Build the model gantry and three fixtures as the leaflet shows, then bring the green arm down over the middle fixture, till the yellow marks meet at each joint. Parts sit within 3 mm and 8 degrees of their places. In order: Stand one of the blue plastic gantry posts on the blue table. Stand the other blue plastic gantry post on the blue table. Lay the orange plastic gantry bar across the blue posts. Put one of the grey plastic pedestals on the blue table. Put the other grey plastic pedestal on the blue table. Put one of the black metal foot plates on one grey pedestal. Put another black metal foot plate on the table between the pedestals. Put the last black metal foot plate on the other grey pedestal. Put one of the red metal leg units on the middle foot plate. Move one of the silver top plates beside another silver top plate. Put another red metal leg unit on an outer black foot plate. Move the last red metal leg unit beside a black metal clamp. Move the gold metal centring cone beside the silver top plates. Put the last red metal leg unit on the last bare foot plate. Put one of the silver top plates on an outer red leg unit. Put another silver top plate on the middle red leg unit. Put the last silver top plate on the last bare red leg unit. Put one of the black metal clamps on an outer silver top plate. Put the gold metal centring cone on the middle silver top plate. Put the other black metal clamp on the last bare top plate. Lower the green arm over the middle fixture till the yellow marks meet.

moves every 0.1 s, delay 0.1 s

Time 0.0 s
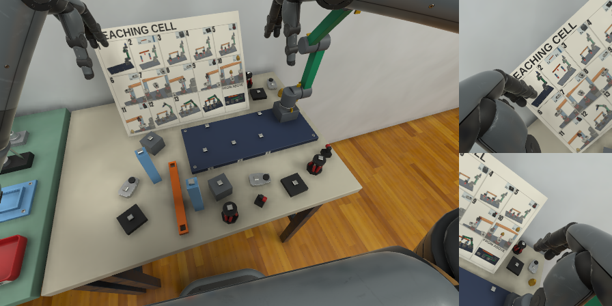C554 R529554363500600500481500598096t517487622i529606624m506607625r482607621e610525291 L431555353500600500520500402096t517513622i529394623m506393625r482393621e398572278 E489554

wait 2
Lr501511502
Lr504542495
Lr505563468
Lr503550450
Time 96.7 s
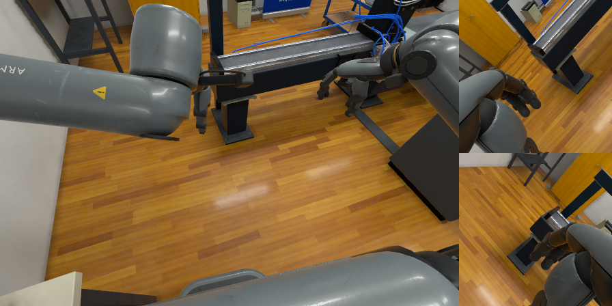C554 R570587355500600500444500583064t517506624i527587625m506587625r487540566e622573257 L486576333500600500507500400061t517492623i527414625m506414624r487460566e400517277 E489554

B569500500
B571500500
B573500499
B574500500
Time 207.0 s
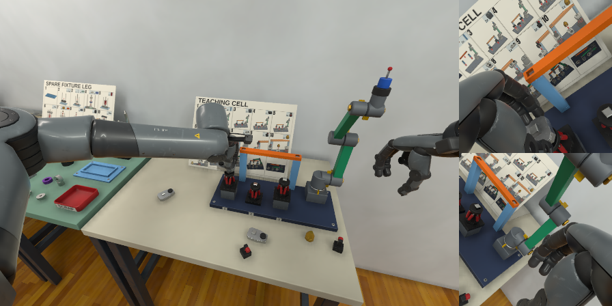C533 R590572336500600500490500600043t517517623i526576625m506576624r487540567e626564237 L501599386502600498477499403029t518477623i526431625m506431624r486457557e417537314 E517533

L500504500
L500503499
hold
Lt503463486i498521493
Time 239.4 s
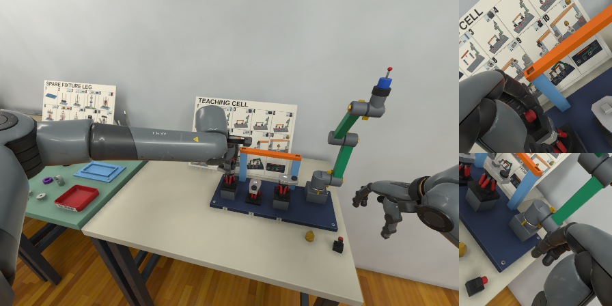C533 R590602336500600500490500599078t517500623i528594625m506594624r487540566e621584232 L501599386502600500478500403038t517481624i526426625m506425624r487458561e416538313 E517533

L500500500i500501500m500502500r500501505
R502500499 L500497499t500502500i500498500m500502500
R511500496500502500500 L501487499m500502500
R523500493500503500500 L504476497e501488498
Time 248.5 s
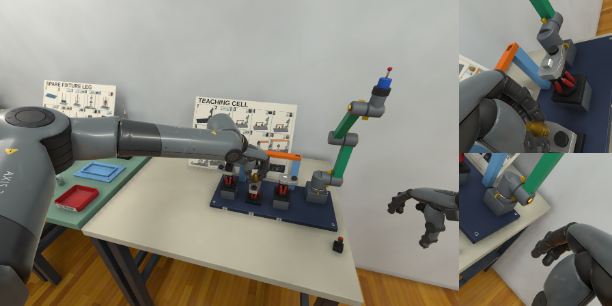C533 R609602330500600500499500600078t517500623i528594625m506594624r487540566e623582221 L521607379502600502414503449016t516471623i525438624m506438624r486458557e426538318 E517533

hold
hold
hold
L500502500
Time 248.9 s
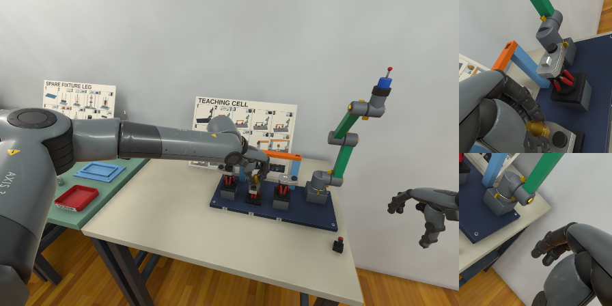C533 R609603330500600500499500600078t517500623i528594625m506594624r487540566e623582221 L521608379502600503414503448016t516471623i525438624m506438624r486458557e426539318 E517533

L500503500
L499504500
L499503500
L499503500
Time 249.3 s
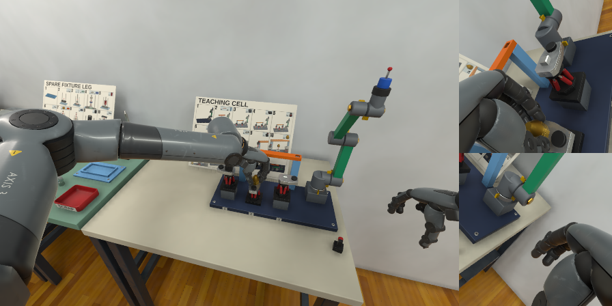C533 R609602330500600500499500600078t517500623i528594625m506594624r487540566e624582221 L522609379502600503414503448016t516470623i525438624m506438624r486458557e426539318 E517533

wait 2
Lt501491498i500505499m500504499
Lt499500500i500501500m500501500
L499502500t500501500i500499500m500499500
Lt500502500i500499500m500499500
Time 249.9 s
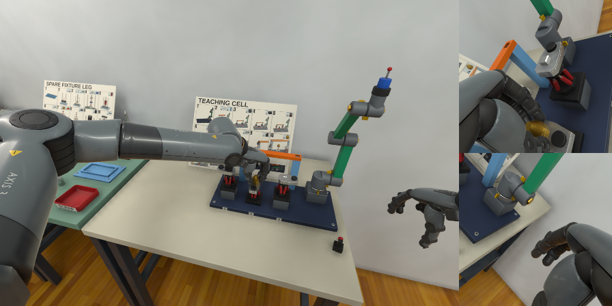C533 R609603330500600500499500600078t517500623i528594625m506594624r487540566e623582221 L522609379502600503414503448017t516471623i525437624m506437624r486458557e426539318 E517533

Lt500502500i500498500m500498500
Lt500503500i500497500m500497500
Lt500508500i501491500m500491500r500501504
Lt501510500i501490500r500501505
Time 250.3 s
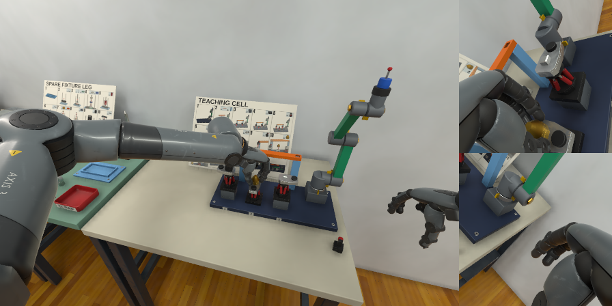C533 R609602330500600500499500600078t517500623i528594625m506594624r487540566e623582221 L522609379502600503414503448021t516473623i525435624m506434624r486458557e426539318 E517533

Lt501509500i501494500m500495500r500501505
Lt501504500r500501505
L500497499t500502500i500498500m500497500r500501505
L501486498t500500501
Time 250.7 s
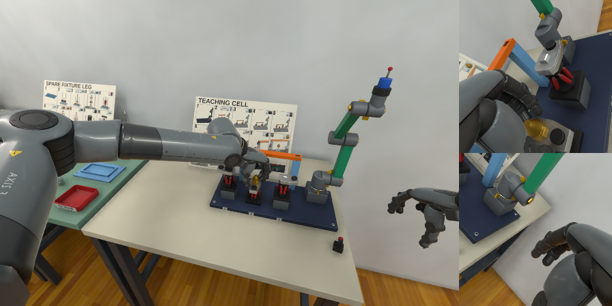C533 R609603330500600500499500600078t517500623i528594625m506594624r487540566e624582221 L521609379502600502414503448039t517482623i526426624m506427624r487459563e426539318 E517533

L503477493500501500500m500498500
L508478478500505500500t500499500
L514486464500511500500e496489496
L522498455499517501500
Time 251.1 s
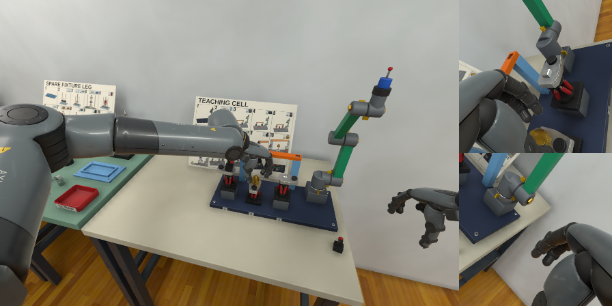C533 R609603330500600500499500600078t517500623i528594625m506594624r487540566e624582221 L523602375502600503413503451041t517482624i526424625m506424625r487460566e424536317 E517533

L529509454499522501500
L537516459499526501500
L543517467499528500500
L548517473499528500500e545521514
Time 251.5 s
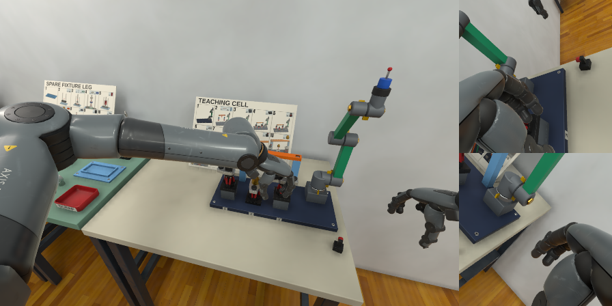C533 R609602330500600500499500600078t517500623i528594625m506594624r487540566e624582221 L535605356501600501402502480040t517482623i526424625m506424625r487460566e429537319 E517533

R500500500 L551517477500528500500e552523511
L552517477500528500500e558526507
L550517478500525500500e558524501
L545516481500520500500
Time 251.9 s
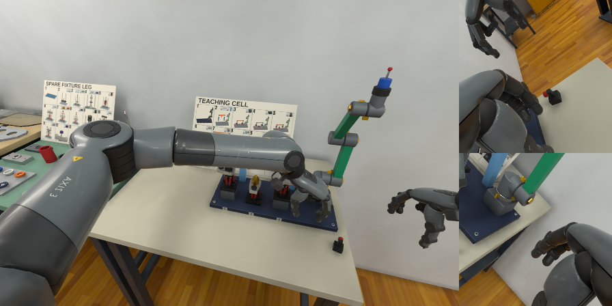C533 R609603330500600500499500600078t517500623i528594625m506594624r487540566e623582221 L557612345501600500403501523040t517482623i526424625m506424625r487460566e451548324 E517533

L538513483500515500500
L529510487501510500500
L519506492501506500500
L508502497
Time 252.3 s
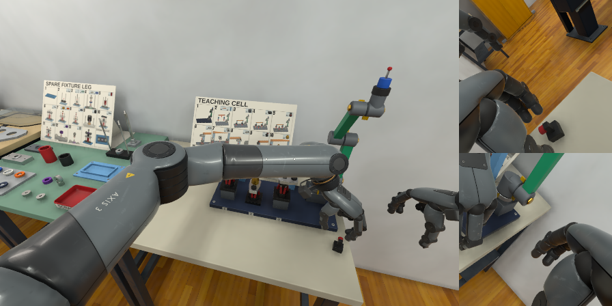C533 R609603330500600500499500600078t517500623i528594625m506594624r487540566e623582221 L574618338500600500411500545040t517482623i526424625m506424625r487460566e471555321 E517533

hold
L499500500
hold
L501503499
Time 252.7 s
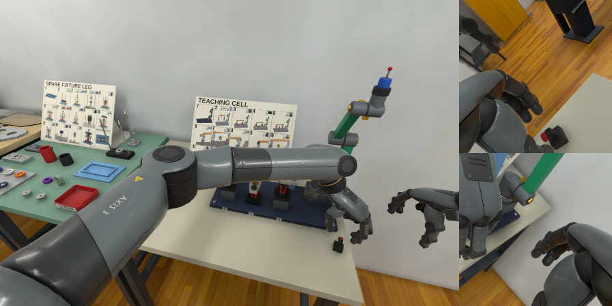C533 R609602330500600500499500600078t517500623i528594625m506594624r487540566e624582221 L576619337500600500412500547040t517482623i526424625m506424625r487460566e474556320 E517533

L502511497500499500500
L502519495
L501523497
L500524499e502509497
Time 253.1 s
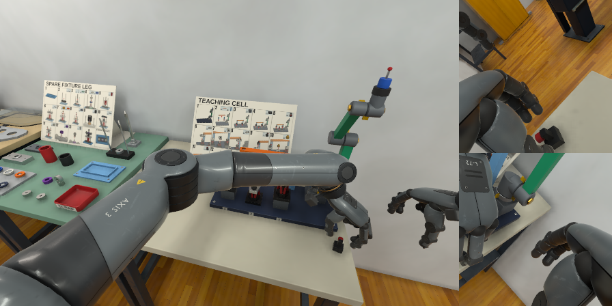C533 R609602330500600500499500600078t517500623i528594625m506594624r487540566e623582221 L577623336500600500411500546040t517482623i526424625m506424625r487460566e475559319 E517533

L500521500500499500500
L500515501
L499508500
hold
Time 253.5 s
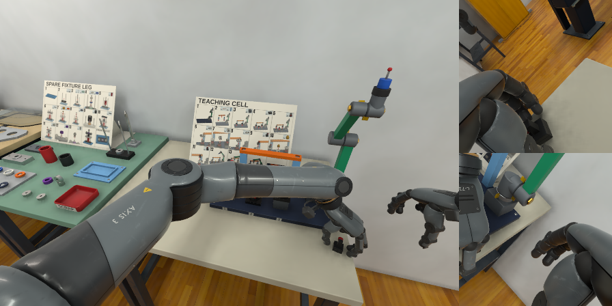C533 R609603330500600500499500600078t517500623i528594625m506594624r487540566e623582221 L577632336500600500411500546041t517482623i526424625m506424625r487460566e476563318 E517533

hold
L500503500i500501500m500501500
Lt500496500i500505500m500505500
hold
Li500505500m500505500
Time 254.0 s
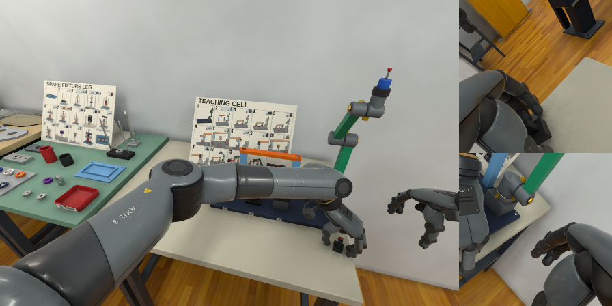C533 R609603330500600500499500600078t517500623i528594625m506594624r487540566e624582221 L577632336500600500411499546038t517482623i526427625m506427624r487460566e476563318 E517533

Lt500495500i500505500m500505500
Li500505500m500505500
Lt500495500i500505500m500505500
Lt500494500i500505500m500505500
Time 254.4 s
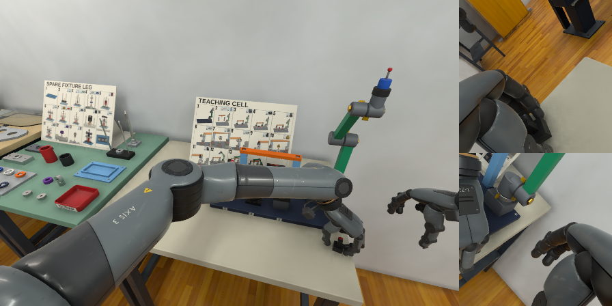C533 R609603330500600500499500600078t517500623i528594625m506594624r487540566e624582221 L577632336499600500411499546030t517480624i525433625m506433625r487460566e477563318 E517533

Li500505500m500505500
Lt500494500i500505500m500505500
Lt500493500i500505500m500505500
Lt500492500i500505500m500505500
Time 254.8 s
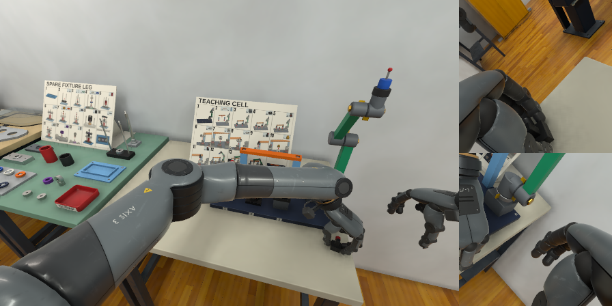C533 R609603330500600500499500600078t517500623i528594625m506594624r487540566e624582221 L577632336499600501411499546022t517478624i525439625m506439625r487460566e477563318 E517533

Lt500494499i500501500m500501500
Lt502479494i499508497m500507496r500500499
Lt503465487i499514493m500513492r500500497
Lt505459483i499518492m500517490
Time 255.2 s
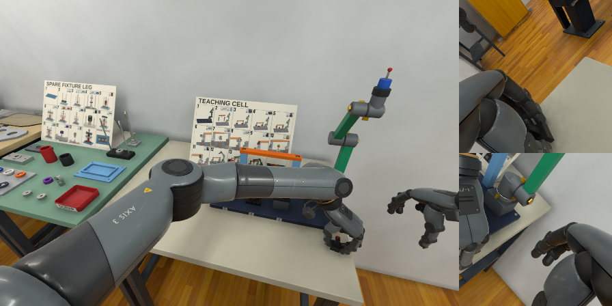C533 R609603330500600500499500600078t517500623i528594625m506594624r487540566e624582221 L577632336499600501411499546018t517476624i525440625m506441624r487460566e477563318 E517533

Lr500500497
Li498519492m500518491r500500497
Lr500500497
Lr500500497
hold
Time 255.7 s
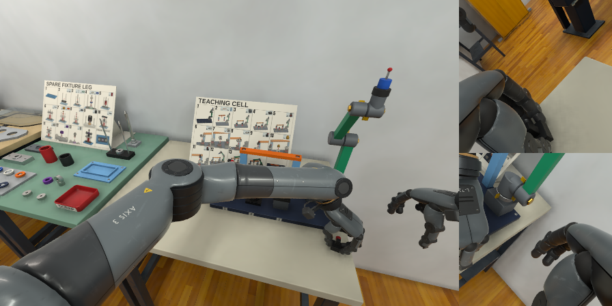C533 R609603330500600500499500600078t517500623i528594625m506594624r487540566e624582221 L577632336499600501411499546017t516475624i525440624m506441624r487460561e477563318 E517533

Lr500499497
L499495500
L498484502499498499500
L493472509500491499500m500519490r500499499
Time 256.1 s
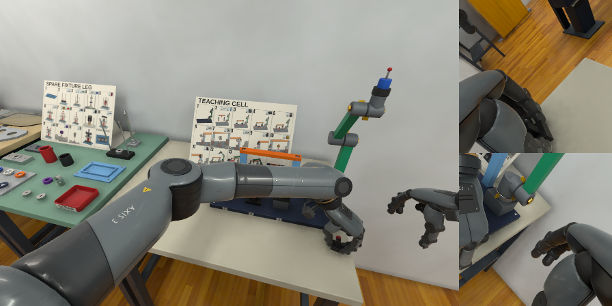C533 R609603330500600500499500600078t517500623i528594625m506594624r487540566e623582221 L576631336500600500411500545017t516474624i525440624m506441624r487459558e476562318 E517533

L485466517500481500500e472470511
L481466520500475500500
L481469520499472500500
L483473519499471500500
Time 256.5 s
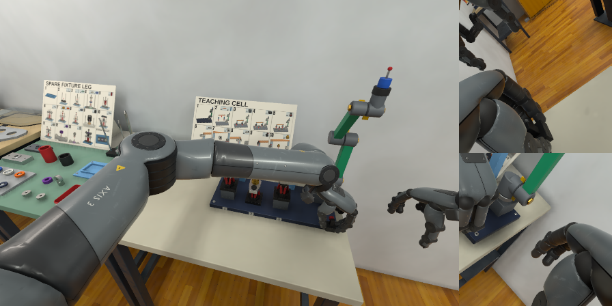C533 R609602330500600500499500600078t517500623i528594625m506594624r487540566e624582221 L570617343500600500402500518017t516474624i525440624m506441624r487458557e466551322 E517533

L484475518500471500500
L485476517500471500500e484464496
L485476516499470500500
L486476516499470500500
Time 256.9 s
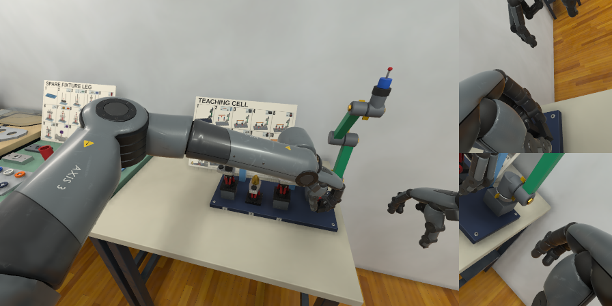C533 R609603330500600500499500600078t517500623i528594625m506594624r487540566e624582221 L563606351501600500403501474017t516474624i525440624m506441624r487458557e456536322 E517533

L486477517500470500500
L485477518500470500500
L484477518500471500500
L482479520500471500500e498486495
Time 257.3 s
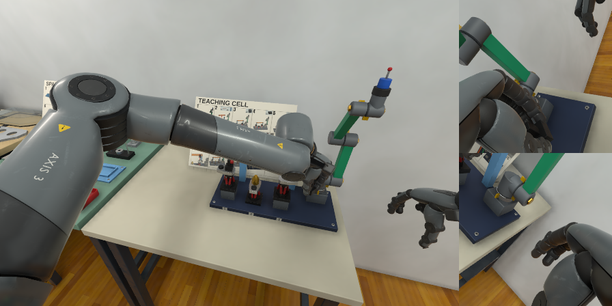C533 R609603330500600500499500600078t517500623i528594625m506594624r487540566e623582221 L557596358501600500424501435017t516474624i525440624m506441624r487458557e451527320 E517533

L479481523500470500500e499486495
L478485526500472500500e499490496
L477491527500476501500
L479496524500482501500
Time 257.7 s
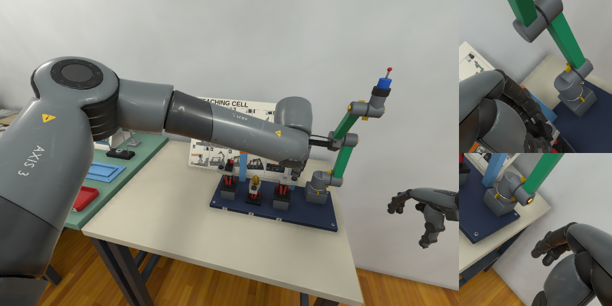C533 R609603330500600500499500600078t517500623i528594625m506594624r487540566e623582221 L548588369502600501458501409017t516474624i525440624m506441624r487458557e450522318 E517533

L484498519500487500500
L490500511500493500500
hold
L499500500
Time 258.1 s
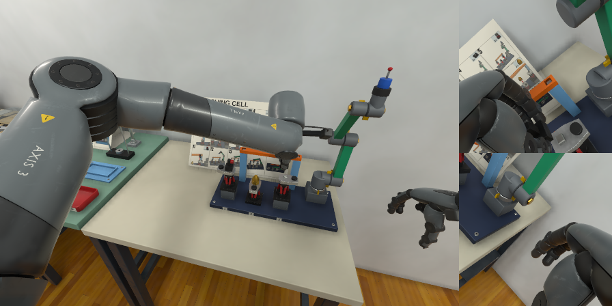C533 R609603330500600500499500600078t517500623i528594625m506594624r487540566e624582221 L542588376502600501473501404017t516474624i525440624m506441624r487458557e450522318 E517533

hold
hold
L503506499501500500500
L506514499503501500500
L507518499
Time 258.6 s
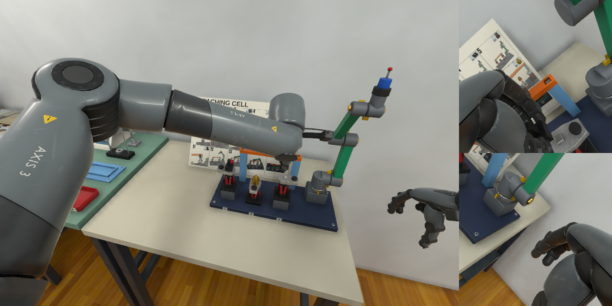C533 R609603330500600500499500600078t517500623i528594625m506594624r487540566e624582221 L542589375501600502473502404017t516474624i525440624m506441624r487458557e450522318 E517533

L505517499501501500500
L502513500e503504501
L500508500e502501500
L500504500501500499500
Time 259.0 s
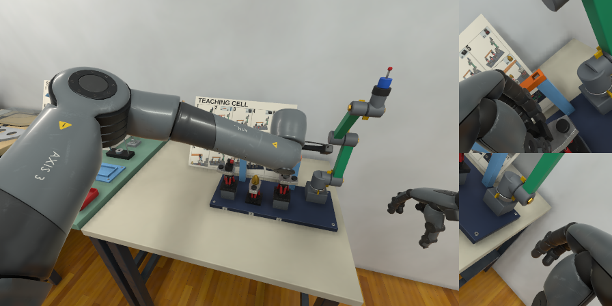C533 R609602330500600500499500600078t517500623i528594625m506594624r487540566e623582221 L544596375501600504471504404017t516474624i525440624m506441624r487458557e452525319 E517533

L500504499
L500503500500500500500
hold
hold
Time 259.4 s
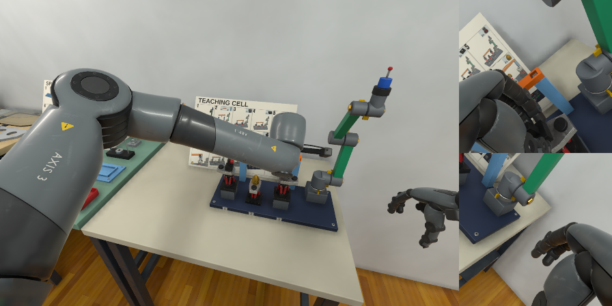C533 R609602330500600500499500600078t517500623i528594625m506594624r487540566e624582221 L544597375502600504471504404017t516474624i525440624m506441624r487458557e452526319 E517533

L500501499
L500503499
L500504500
L500503500
hold
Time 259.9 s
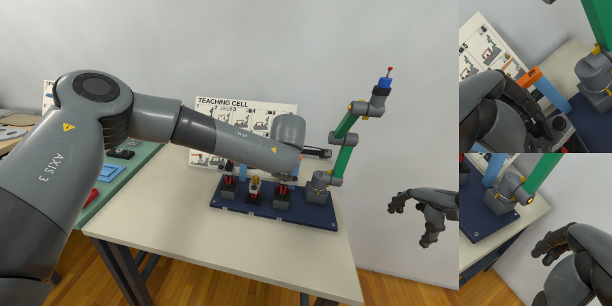C533 R609602330500600500499500600078t517500623i528594625m506594624r487540566e624582221 L544598375502600504471504404017t516474624i525440624m506441624r487458557e452526320 E517533

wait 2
Lt503479494i499510496m500510495
Lt500501500i500501500m500501500
L500499500i500499500m500499500
Lt500501500i500498500m500499500
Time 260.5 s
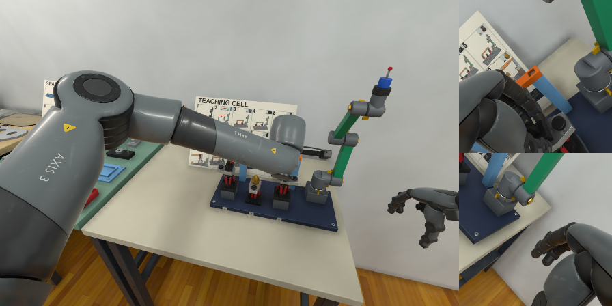C533 R609602330500600500499500600078t517500623i528594625m506594624r487540566e624582221 L544599375502600504471504404019t517476624i525440625m506440625r487458557e452526320 E517533

Lt500501500i500498500m500498500
Lt500502500i500498500m500497500
Lt500506499i501491500m500489499r500501504
Lt500505500i501490500m500489500r500502506
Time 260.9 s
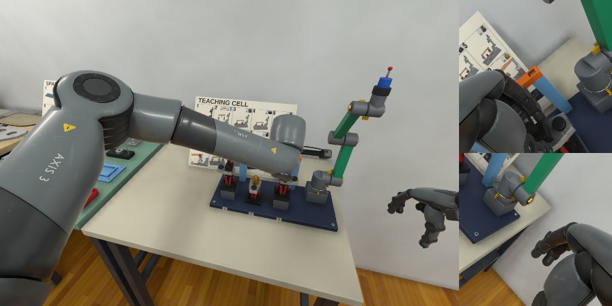C533 R609602330500600500499500600078t517500623i528594625m506594624r487540566e623582221 L544598375502600504471504404024t516478624i525437625m506438625r487458557e452526320 E517533

Lt500501500r500502506
Lr500501505
R500499500t500505500i500496500m500496500 L499496500t501497500m500500499r500500504
R499496501500501500500t500511500i499491500m500490500 L498485500m500501500
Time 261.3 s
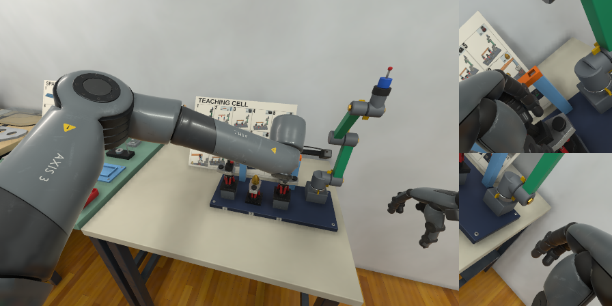C533 R609602330500600500499500600078t517500623i528594625m506594624r487540566e623582221 L544598375502600504471504404037t516481624i526427625m506427625r487460564e452526320 E517533

R498491503t500503500i500499500m500499500 L492474501500501500500
R496484505500502500500t500514500i500494500m500494500r500500499 L477469504500502500500t500499500e477483493
R495477508500503502500t500503500i500497500m500497500r500500501 L460471508499503500500e463484490
R495471511500503508500t500503500i500496500m500495500r500500501 L446479510499504500500e452490488
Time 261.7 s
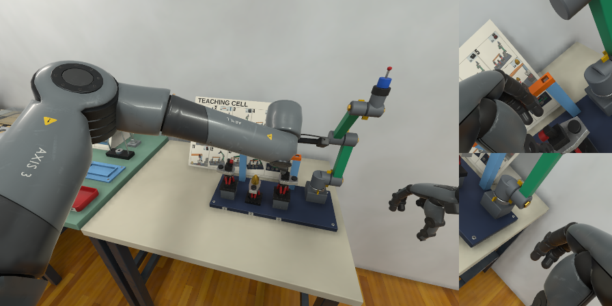C533 R608599332500600500501500600064t517508624i527588625m506589625r487540566e623581224 L539589376502600504470505405035t517479624i526427625m506428625r487460566e447522318 E517533

R495467512501504515500t500502500i500498500 L438489511499506501500e448497486
R496464513501504522500t501517498i499492500m500492499r500500498 L437493512499507501500e450499483
R497464512502504527500t500499500i500498500m500498500r500500499 L438495512498508501500e454502481
R497463512503504530500t500495500 L439499512498508501500e458505480
